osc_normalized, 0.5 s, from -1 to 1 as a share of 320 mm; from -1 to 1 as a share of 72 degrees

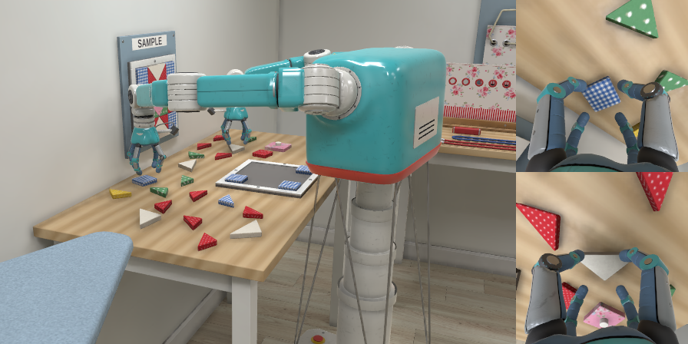R 599 -170 42, -1 1 -100, -1 -100 -1, 68, tips 0 -41 123, 40 0 123, 0 41 123, -40 0 123. L 608 268 46, 0 0 -100, -98 -20 0, 61, tips 0 37 123, 37 0 123, 0 -37 123, -38 0 123. Base. Camera -518 1374 535, 52 -79 -31, -83 -55 1

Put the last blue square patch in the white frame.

[0.000, 0.000, 0.000, 0.000, 0.000, 0.000, -0.08, 0.000, 0.000, 0.000, 0.000, 0.000, 0.000, 0.000, 0.000, 0.000, 0.000, 0.000, 0.000, 0.016, 0.012, -0.004, 0.000, 0.001, -0.030, 0.04, 0.000, 0.000, 0.000, 0.000, 0.000, 0.000, 0.000, 0.000, 0.000, 0.000, 0.000, 0.000, 0.000, 0.000, 0.000]
